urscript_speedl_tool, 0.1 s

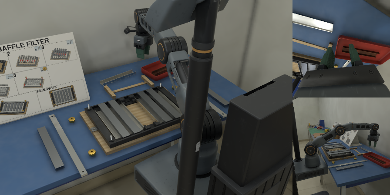R -10 676 1395, 0 100 -1, 45 1 89, 42. Base. Camera 766, 1 56 83, 100 -1 0

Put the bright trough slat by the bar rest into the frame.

speedl(in_tool([0.111, -0.052, -0.004, -0.02, -0.06, -1.91]), a=5)
rq_move(141)
set_base([0.000, 0.000, 0.00])
